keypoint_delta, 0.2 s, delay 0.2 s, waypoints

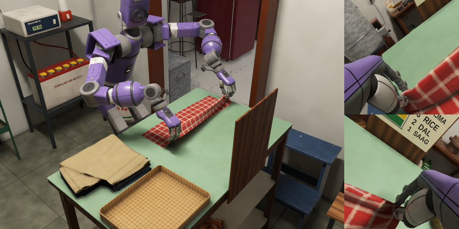R -12 885 1200, 0 100 0, 72 0 -69, 0, tips 20 44 122, 25 57 126, 4 53 125, -12 50 122. L 283 906 1595, 7 100 -6, -72 9 69, 0, tips 16 -43 122, 25 -54 125, 3 -56 125, -13 -51 122. Base. Camera 1766, -1 54 84, 100 2 0

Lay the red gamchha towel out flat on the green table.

R499511501503499497503499497t500529484i495479490m501491496 L503499498497501502498501502t504472485i495516493m501509496r500499500 B500500500
